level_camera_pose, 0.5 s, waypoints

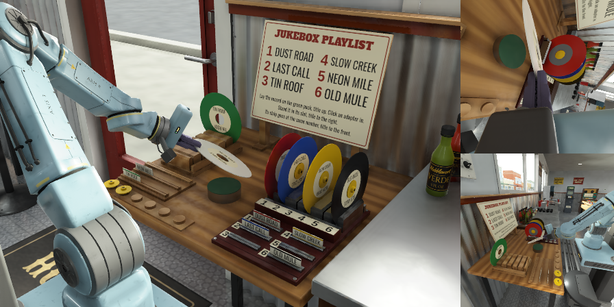R -103 491 1055, 79 55 27, 53 -83 15, 1. Base. Camera 647, -1 44 90, 100 3 0
R474623514579555527553417515001 B500500500

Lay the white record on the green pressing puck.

R473634510586535537532406513000
